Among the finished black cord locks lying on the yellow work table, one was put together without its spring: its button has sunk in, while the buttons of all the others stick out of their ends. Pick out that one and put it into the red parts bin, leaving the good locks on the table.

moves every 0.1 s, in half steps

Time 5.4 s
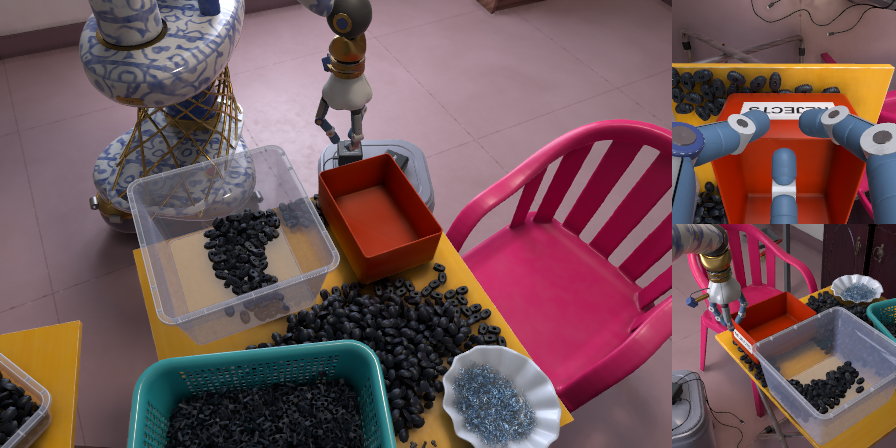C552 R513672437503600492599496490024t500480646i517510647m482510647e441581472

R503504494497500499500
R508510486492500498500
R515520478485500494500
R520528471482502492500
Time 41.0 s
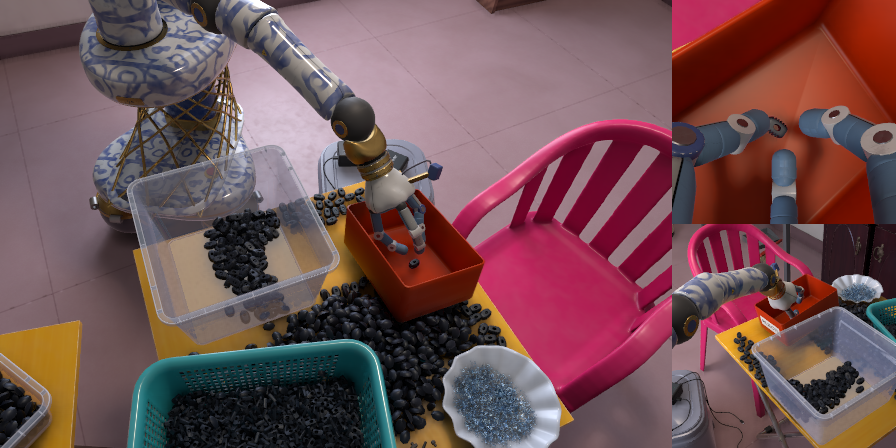C552 R543685385547576455438491422025t500480646i518510646m482511647e454621466

R478422551510504526500
R469434572512504534500
R466450583514504538500
R468478582514504533500e507456533
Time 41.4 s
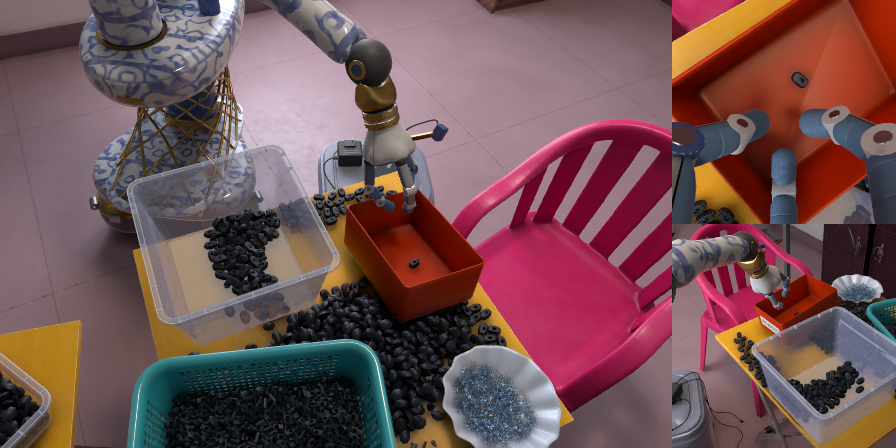C552 R537673400527588460439484423024t500480646i518510646m482510647e456604473

R471504575513502527500e505468525
R476516556511502519500e504482520
R486516540507500512500
R491510521504500507500
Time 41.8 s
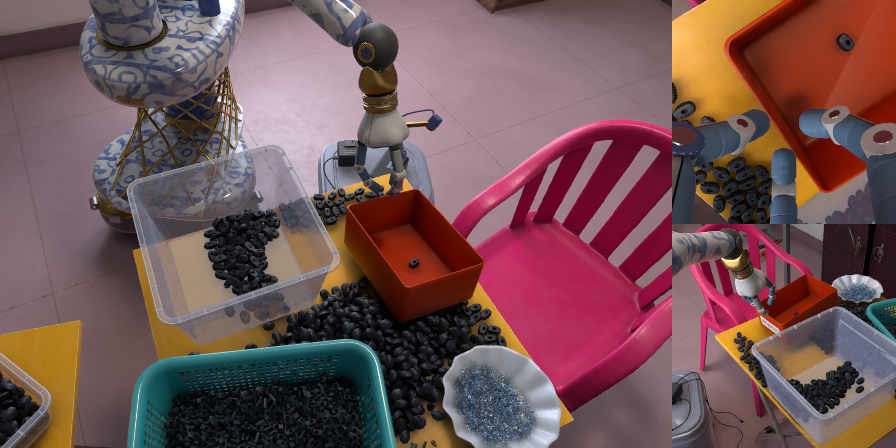C552 R532676411516592465440481422024t500480646i518510646m482510647e457599478

hold
hold
hold
hold
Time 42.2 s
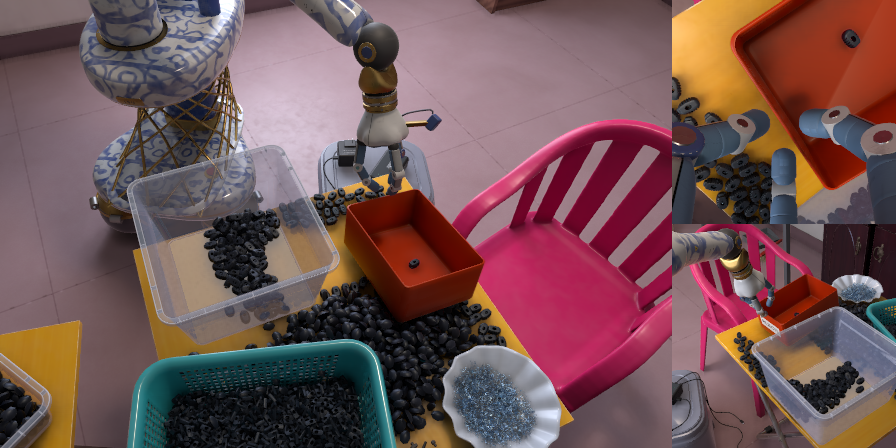C552 R532676411515593465440481422024t500480646i518510646m482510647e457599478

hold
hold
hold
hold
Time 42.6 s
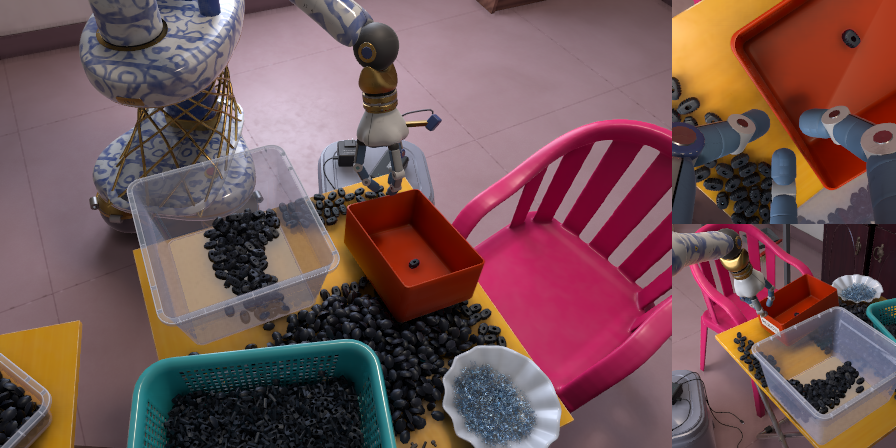C552 R532676411515593465440481422024t500480646i518510646m482510647e457599478

hold
hold
R500506500
R501516497
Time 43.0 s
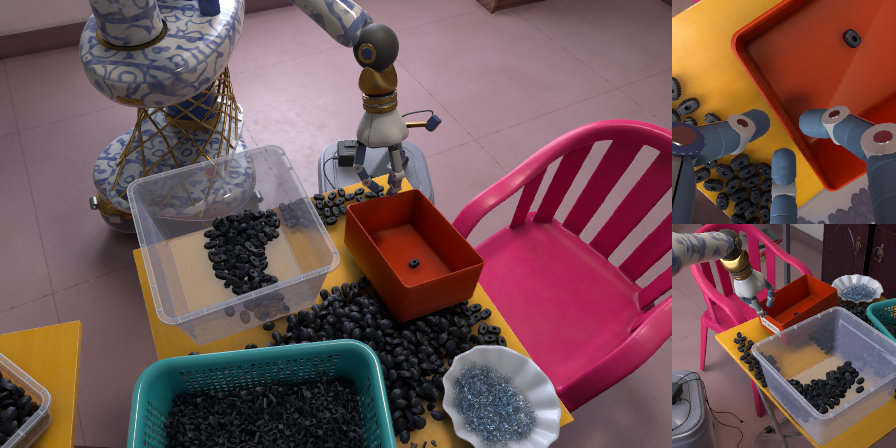C552 R532677411515593465440481422024t500480646i518510646m482510647e457599478

R500530496
R499540494
R499544494
R498544492
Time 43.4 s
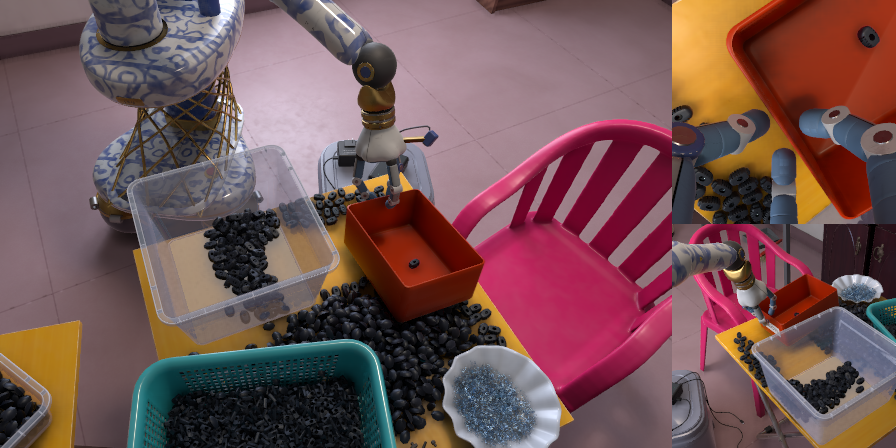C552 R532686410515593466440481422024t500480646i518510646m482510647e458604477

R499534494
R498524496
R499512498
hold
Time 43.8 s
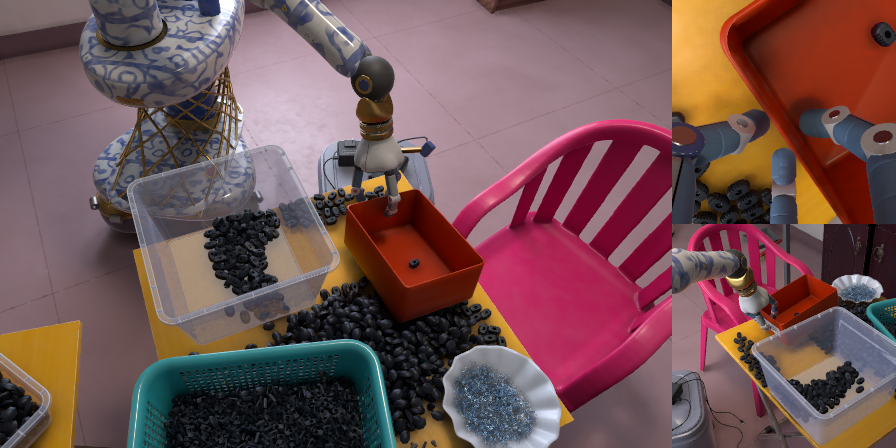C552 R532690409515593466440481422024t500480646i518510646m482510647e459607476

hold
hold
hold
hold
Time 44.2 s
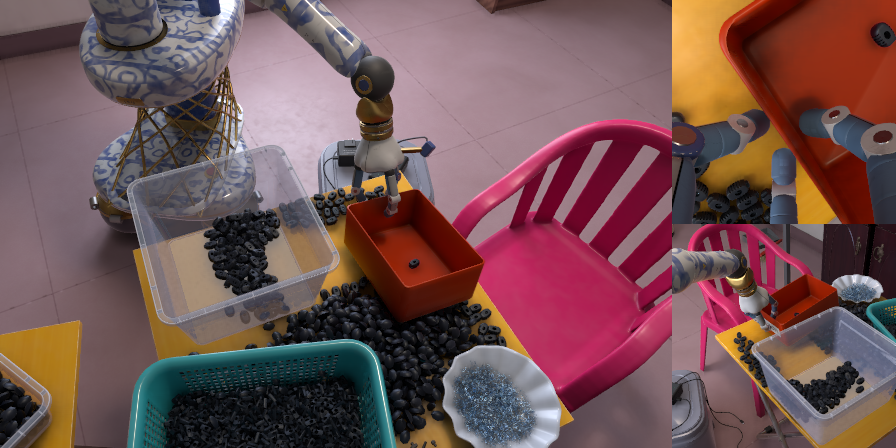C552 R532690409515593465440481422024t500480646i518510646m482510647e459607476

Rt500505500i496498500m505497500
hold
Rt500505500i496497500
Rt500505500i496497500m505497500
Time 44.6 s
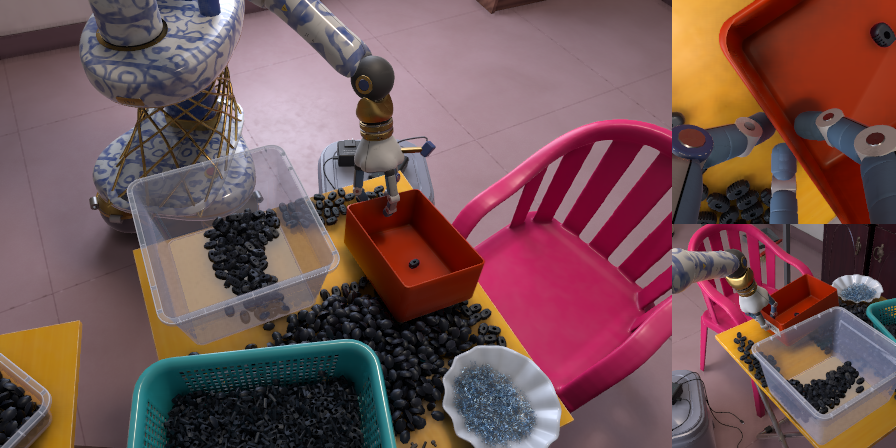C552 R532690409516593465440481422014t500485646i514508647m487508647e459607476

Rt500505500i496497500m505497500
Rt500505500i496498500m505497500
Rt500505500i495498500m505497500
Rt500505500i495497500m505497500
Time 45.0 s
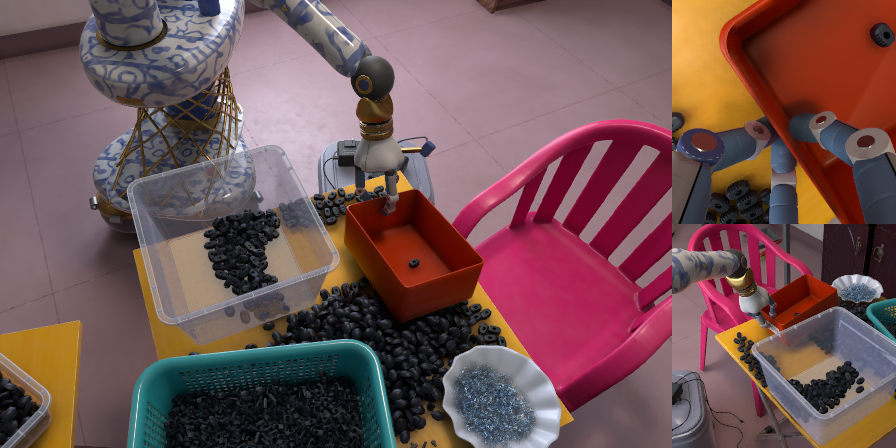C552 R532690409516593465440481422005t500491647i511507647m492505647e459607476

Rt500505500i500500499m505497500
Rt500505498i493495496m507496496
Rt500515491i480488486m520489485
Rt500523482i469482474m530483472
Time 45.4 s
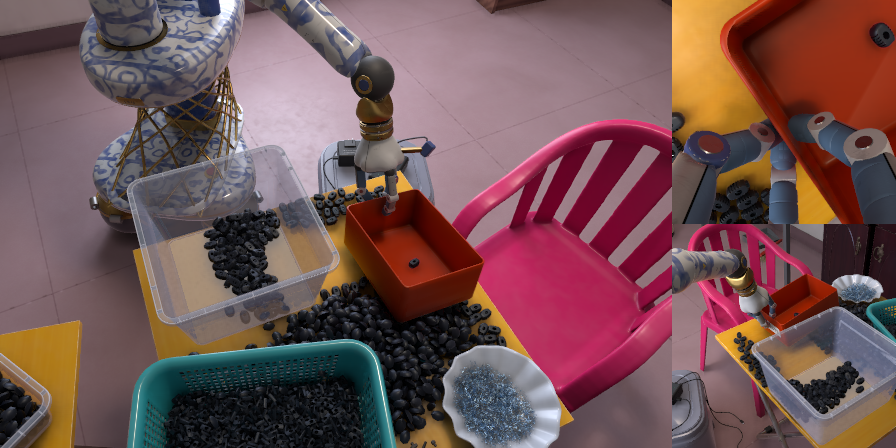C552 R532690409515593466441481422000t500494646i510506647m494503647e459607476

Rt500526480i466481469m532482468
Ri466481469m533482468
Rt500525482i466481470m533482469
R500498500500500500500
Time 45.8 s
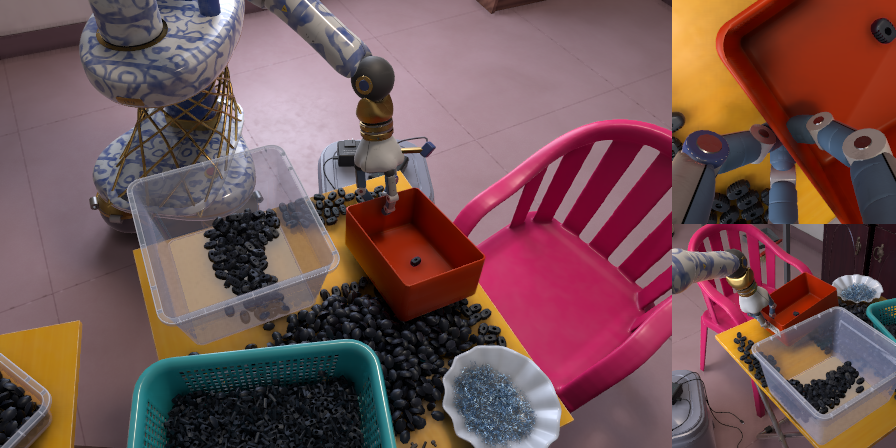C552 R532690409515593466440481422000t500495645i509505646m494503646e459608476

R500494500
R500488500
R500478500
R500468500
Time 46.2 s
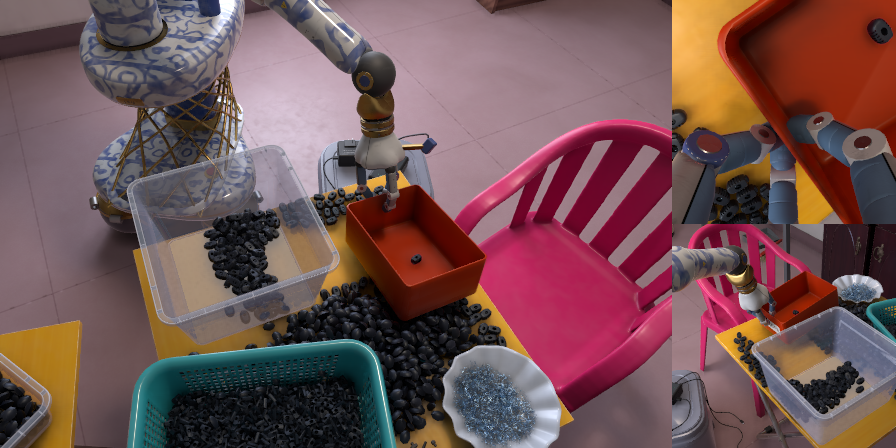C552 R532687409515593466440481422000t500495645i509505646m494502646e459607476

R500466500
R500470500
R500480500
R500490500
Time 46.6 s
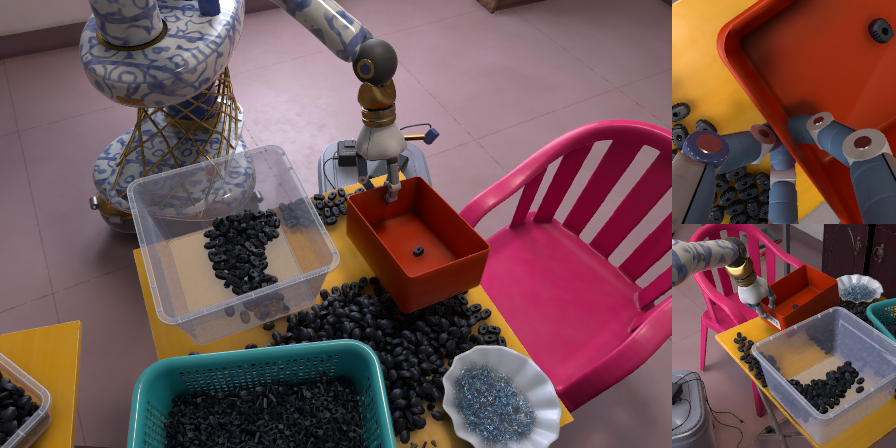C552 R532682409515593466440481422000t500495645i509505646m494502646e458604476

hold
hold
hold
hold
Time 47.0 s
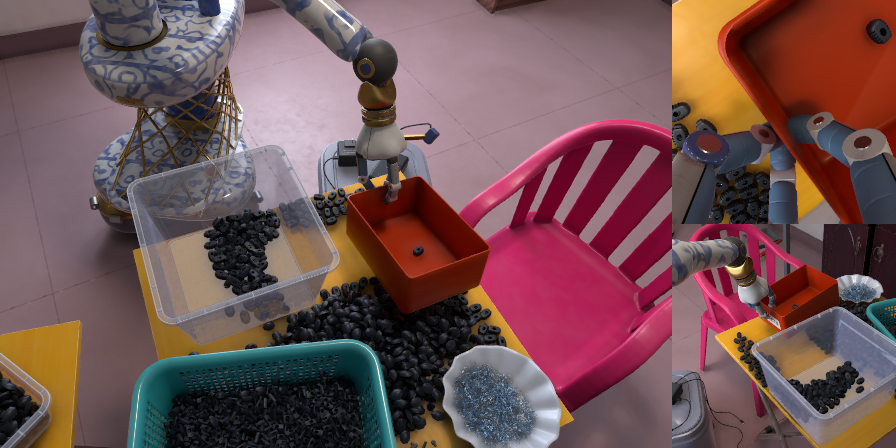C552 R532682409515593466440481422000t500495645i509505646m494502646e458604476

hold
hold
hold
hold
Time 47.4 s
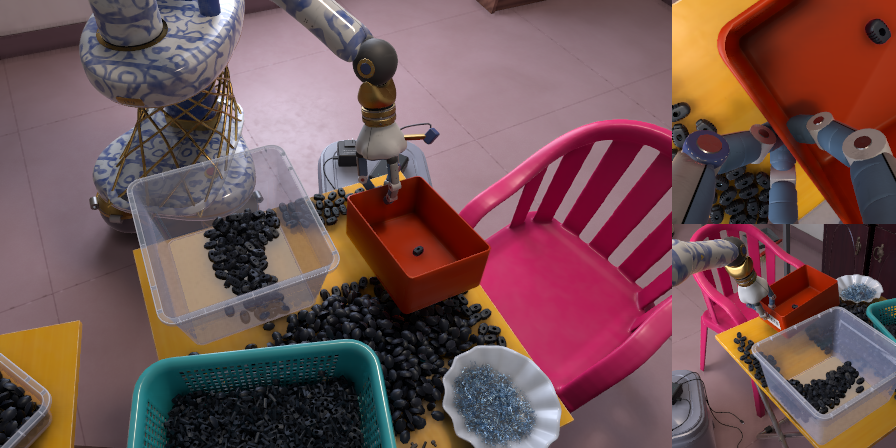C552 R532682409515593466440481422000t500495645i509505646m494502646e458604476

R497498506
R490500515502500499500
R481498529506502499500
R475500541509502500500
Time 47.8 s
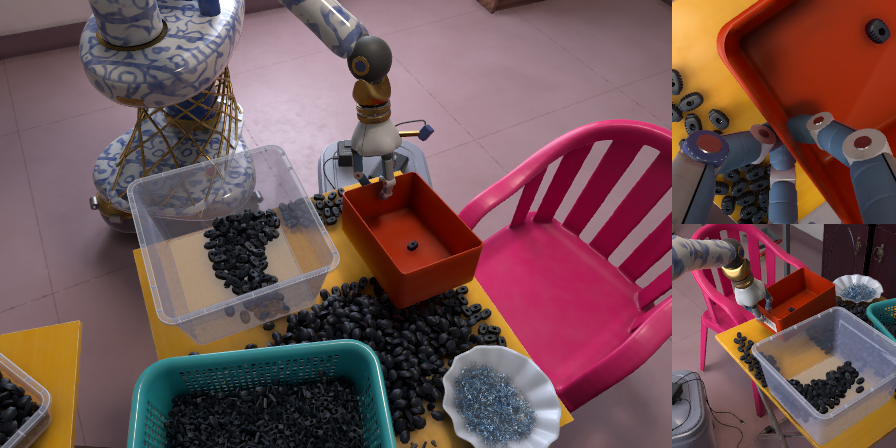C552 R529683414515594469440484422000t500495645i509505646m494502646e457599477

R471500550510502501500
R468500554512502500500
R467502552512502500500
R468502550512502500500
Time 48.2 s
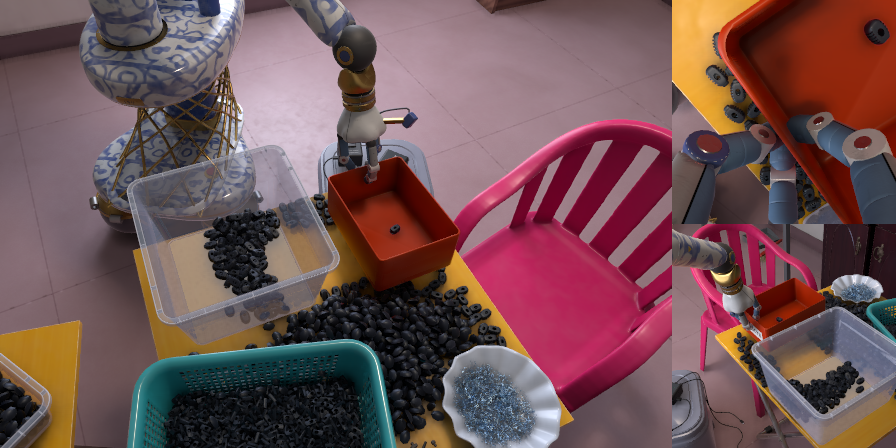C552 R522684425515596477439490421000t500495645i509505646m494502646e453589480

R476506539510502501500
R485510527507502501500
R492516514
R496518505
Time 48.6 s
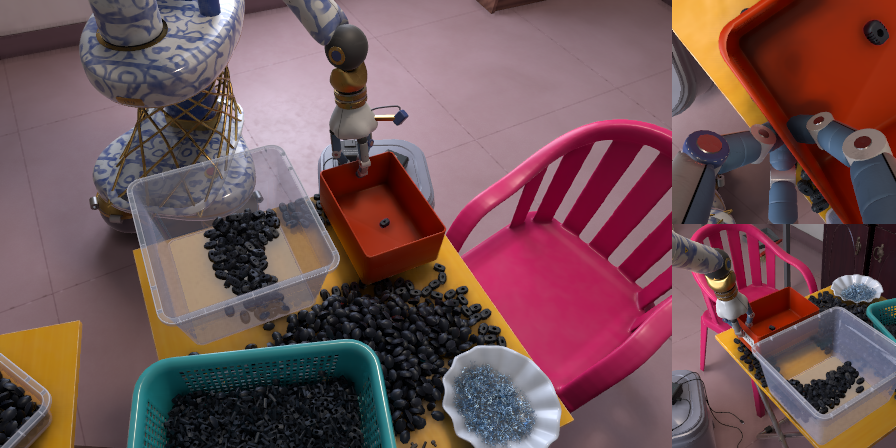C552 R519686430514597481438494422000t500495645i509505646m494502646e451585481

R498518501
R500516500
hold
hold
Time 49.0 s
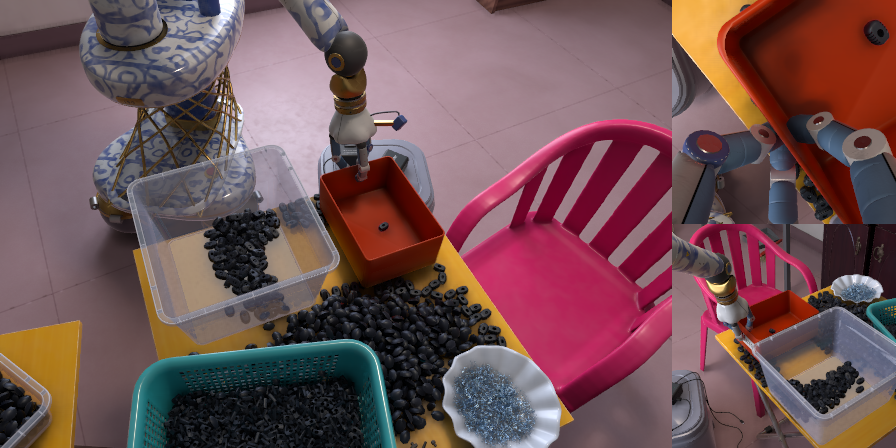C552 R519689430514597481438494422000t500495645i509505646m494502646e452587481

hold
hold
R499500498500500500500
hold
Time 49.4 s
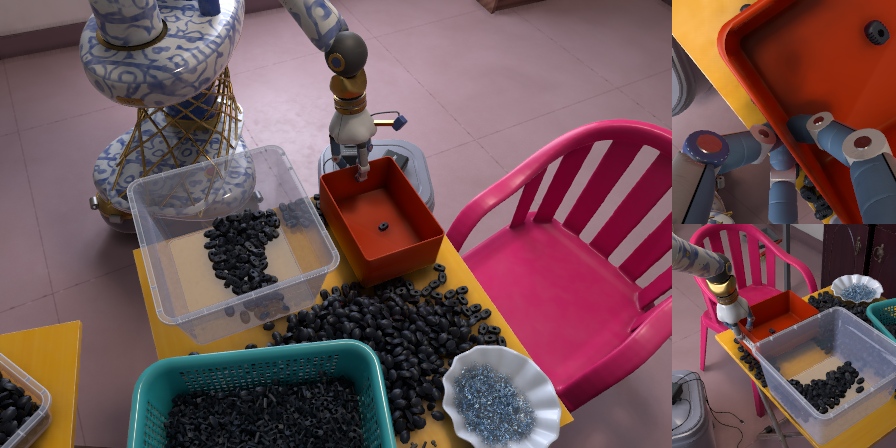C552 R519689430514597481438494422000t500495645i509505646m494502646e452587480

hold
hold
R500500500
Rm532482469
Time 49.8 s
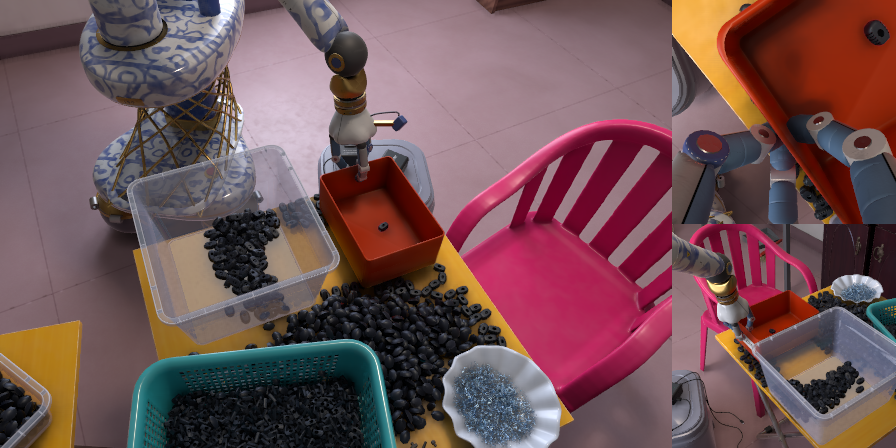C552 R519689430514597481438494422000t500495645i509505646m494502646e452587480

Rt500520486i471484476m527485475
Rt500504495i487493490m510495490
Rt500488501i504503499m492505499
Rt500485502i509506501m488508501
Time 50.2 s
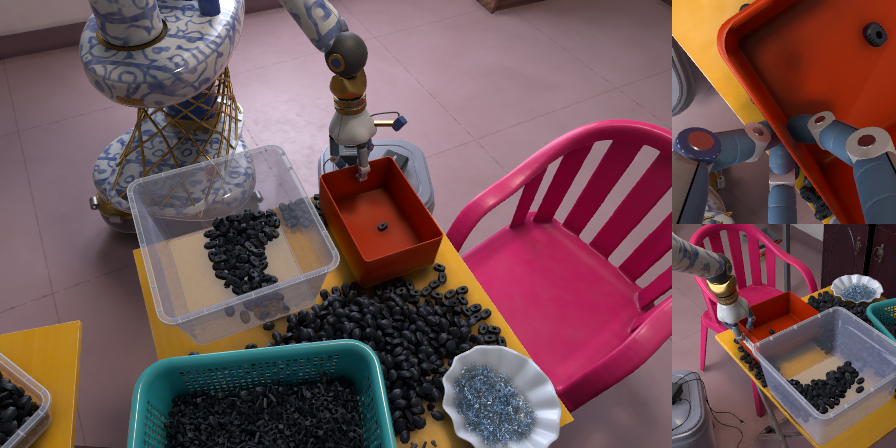C552 R519689430514597481438494422005t500490645i511506645m492503644e452587480

Ri510507501
Rt500492501i508505501m492506502
R500500500t500497500i503502500
Rt500499500
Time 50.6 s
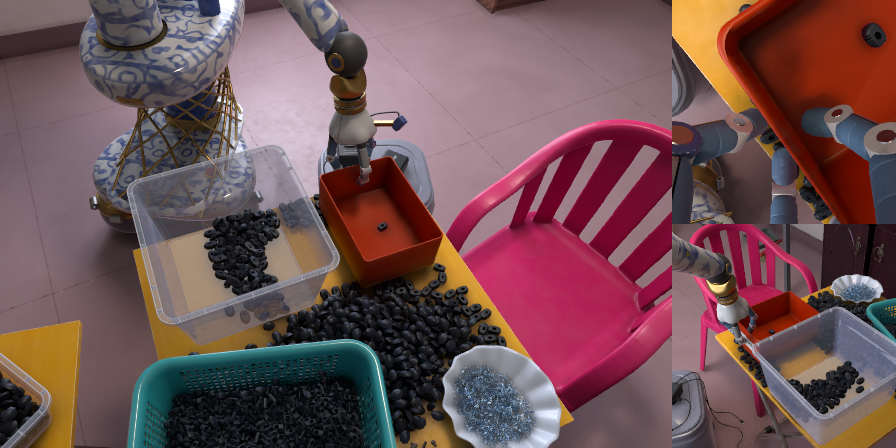C552 R519689430514597481438493422027t500479646i519511646m482511647e452587480

Ri499499500
hold
hold
hold
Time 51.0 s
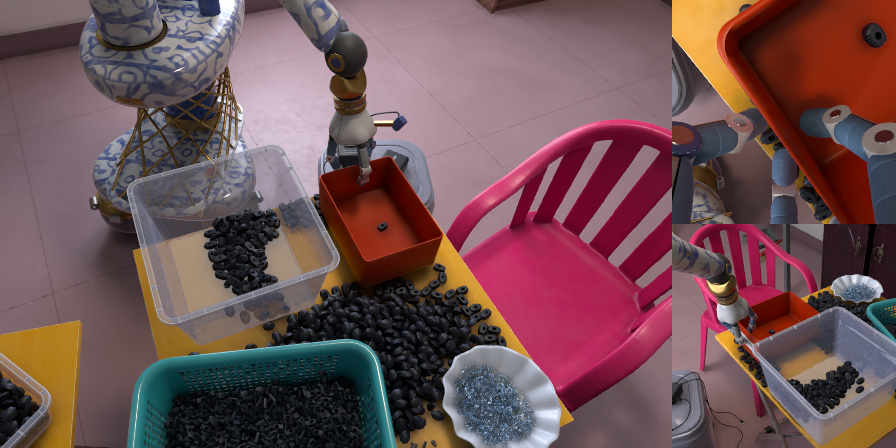C552 R519689430514597481438493422026t500479647i518511646m482511647e452587480

R500494500
R500484500
R500464500
R498446501t500499500i501501500m499500500
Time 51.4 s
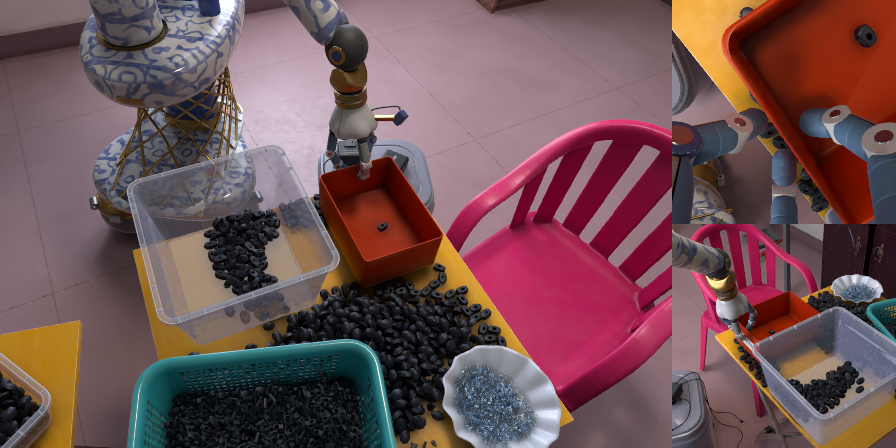C552 R519684430514597481438493422026t500479647i518510646m482511647e451585481

R496428509t500493500i506504500m494503500
R493418520
R489420529t500495500
R486434533
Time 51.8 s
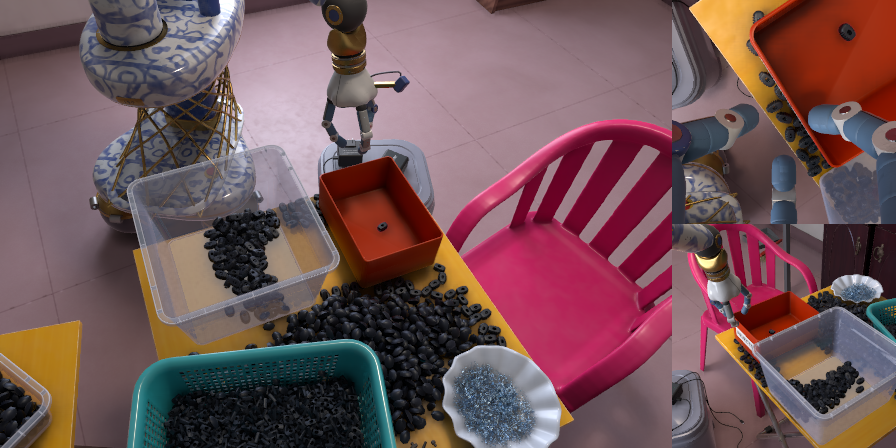C552 R517668434514597481438493422039t500472647i524514646m476514647e447576485

R487454530i501500500
R491470521501500502500
R496486509
R499494503
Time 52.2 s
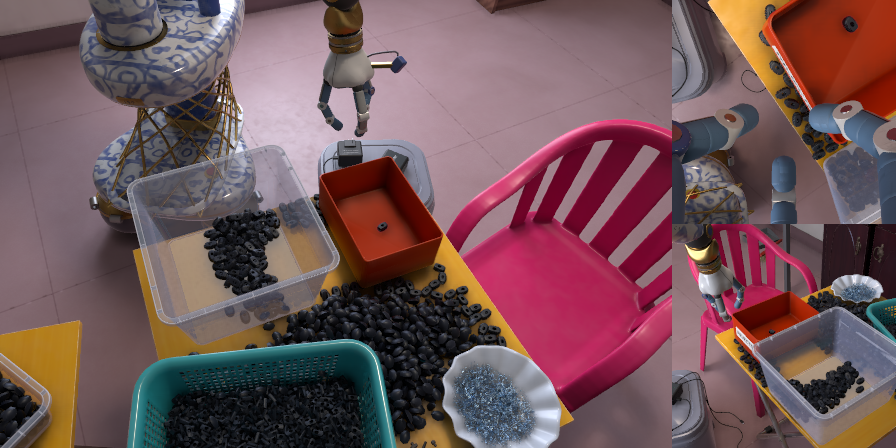C552 R516663438514597481438493422039t500472647i524514646m476514647e444570489

hold
hold
hold
hold
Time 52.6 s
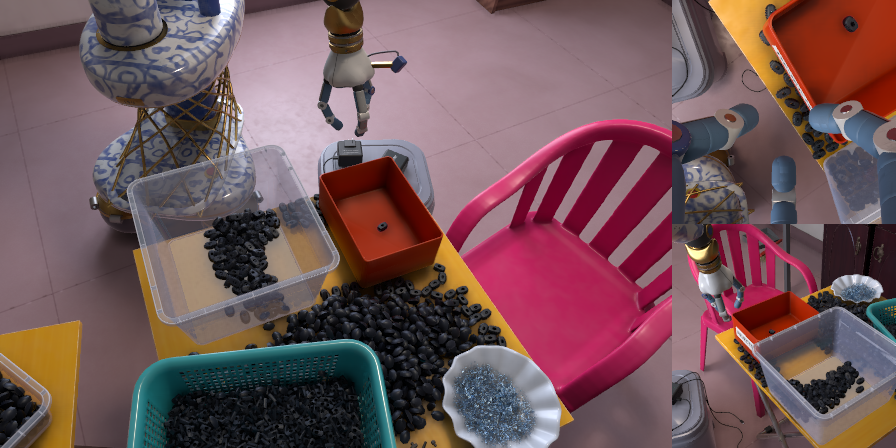C552 R516663438514597481438493422039t500472647i524514646m476514647e444570489

hold
hold
hold
hold
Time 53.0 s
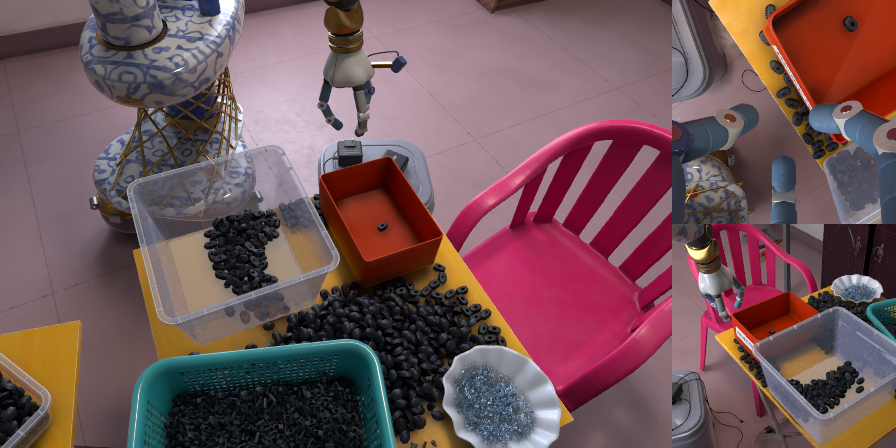C552 R516663438514597481438493422039t500472647i524514646m476514647e444570489

hold
hold
hold
hold
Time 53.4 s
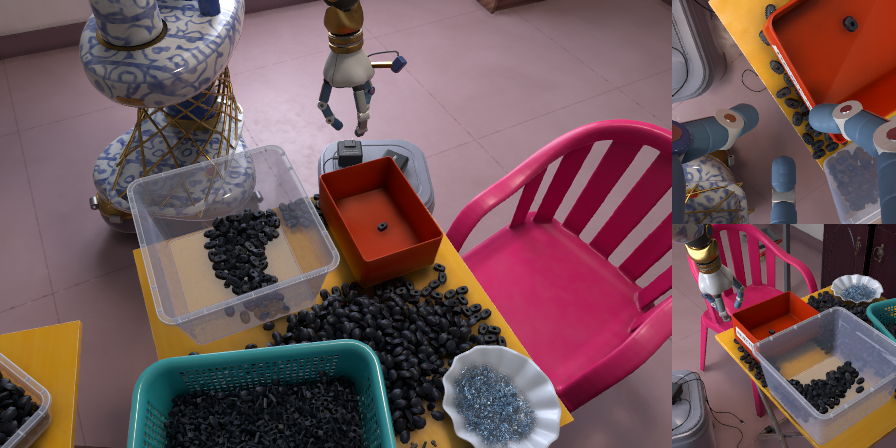C552 R516663438514597481438493422039t500472647i524514646m476514647e444570489

hold
hold
hold
hold
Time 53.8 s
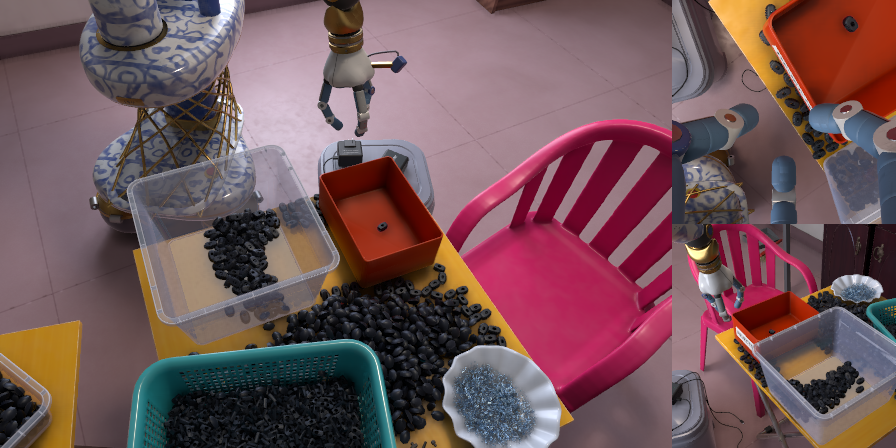C552 R516663438514597481438493422039t500472647i524514646m476514647e444570489

hold
hold
hold
hold
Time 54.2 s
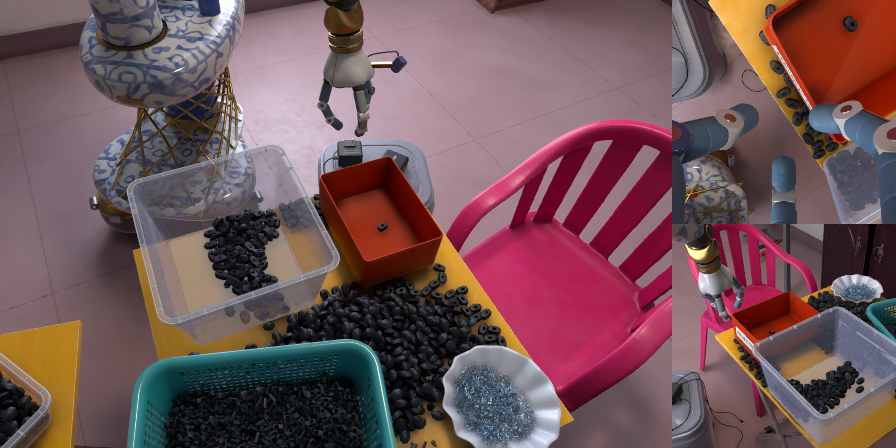C552 R516663438514597481438493422039t500472647i524514646m476514647e444570489

done
